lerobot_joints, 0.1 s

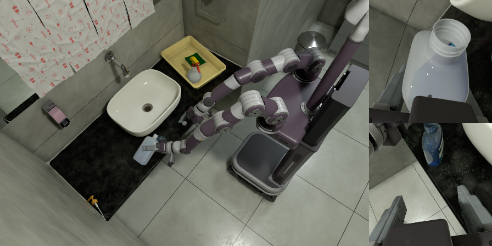R joints -55 71 13 42 37 13 -44, 439 406 139, 27 63 -73, 92 -40 0, 80. L joints 49 52 70 23 -20 -44 -61, 520 640 137, 80 56 -21, 1 -36 -93, 60. Torso joints 716. Camera -66 916 1442, 35 -35 -87, -78 -63 -6
{"right_j1.pos": -55.0, "right_j2.pos": 71.1, "right_j3.pos": 12.8, "right_j4.pos": 42.3, "right_j5.pos": 36.9, "right_j6.pos": 13.4, "right_j7.pos": -44.3, "right_grip.pos": 85, "left_j1.pos": 49.0, "left_j2.pos": 51.9, "left_j3.pos": 69.9, "left_j4.pos": 22.6, "left_j5.pos": -19.7, "left_j6.pos": -44.0, "left_j7.pos": -61.3, "left_grip.pos": 64, "t1.pos": 716.3}

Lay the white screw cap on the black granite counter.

{"right_j1.pos": -55.0, "right_j2.pos": 70.7, "right_j3.pos": 12.2, "right_j4.pos": 43.3, "right_j5.pos": 37.2, "right_j6.pos": 13.3, "right_j7.pos": -44.6, "right_grip.pos": 85, "left_j1.pos": 48.4, "left_j2.pos": 52.9, "left_j3.pos": 72.4, "left_j4.pos": 19.1, "left_j5.pos": -17.1, "left_j6.pos": -46.5, "left_j7.pos": -67.1, "left_grip.pos": 55, "t1.pos": 713.3}
